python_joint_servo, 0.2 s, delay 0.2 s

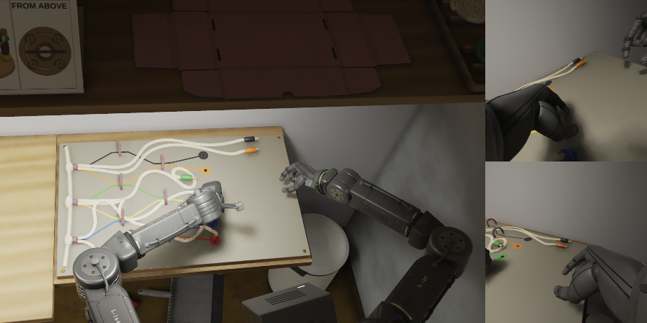R joints 89 65 -103 97 82 -26 56, 590 -255 53, 8 57 -82, 99 -14 0, 13, tips 13 21 104, 13 57 105, 5 36 62, -8 34 56, -18 33 50. L joints 78 17 -89 87 48 -56 79, 579 -75 28, -4 -33 -94, -99 13 -1, 13, tips 13 -21 104, 13 -57 105, 5 -36 61, -8 -34 55, -18 -33 50. Torso joints 688. Base. Camera -134 275 1385, 50 -27 -82, -28 -95 14
right.servo_j([1.547, 1.142, -1.805, 1.701, 1.429, -0.461, 0.984])
right.gripper.move(0.013)
right.move_thumb(0.013, 0.021, 0.104)
right.move_index(0.013, 0.057, 0.105)
right.move_middle(0.005, 0.036, 0.062)
right.move_ring(-0.008, 0.034, 0.056)
right.move_little(-0.018, 0.033, 0.050)
left.servo_j([1.355, 0.300, -1.554, 1.523, 0.837, -0.975, 1.387])
left.gripper.move(0.013)
left.move_thumb(0.013, -0.021, 0.104)
left.move_index(0.013, -0.057, 0.105)
left.move_middle(0.005, -0.036, 0.061)
left.move_ring(-0.008, -0.034, 0.055)
left.move_little(-0.018, -0.033, 0.050)
torso.move(0.688)
base.move(0.000, 0.000, 0.000)

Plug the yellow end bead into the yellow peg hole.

right.servo_j([1.546, 1.136, -1.805, 1.692, 1.439, -0.462, 0.975])
right.move_index(0.012, 0.058, 0.105)
right.move_middle(0.005, 0.037, 0.062)
right.move_ring(-0.008, 0.034, 0.055)
right.move_little(-0.018, 0.033, 0.049)
left.servo_j([1.322, 0.289, -1.568, 1.487, 0.818, -0.942, 1.382])
left.move_thumb(0.013, -0.020, 0.105)
left.move_middle(0.005, -0.037, 0.063)
left.move_ring(-0.008, -0.034, 0.056)
torso.move(0.687)
